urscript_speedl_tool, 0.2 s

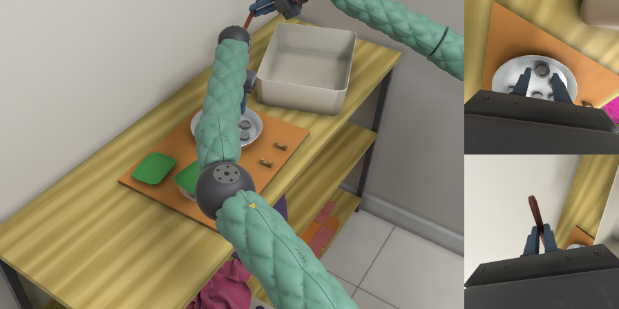R 69 712 1389, -81 52 26, 55 83 3, 11. L 7 918 1206, 0 100 0, 95 0 -32, 41. Camera 972, 0 67 74, 100 0 0

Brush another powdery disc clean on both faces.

speedl(in_tool([-0.001, -0.001, 0.001, 0.00, 0.00, 0.00]), a=5) # right
rq_move(254) # right
speedl(in_tool([-0.012, 0.003, 0.096, 0.00, 0.00, 0.00]), a=5) # left
rq_move(160) # left
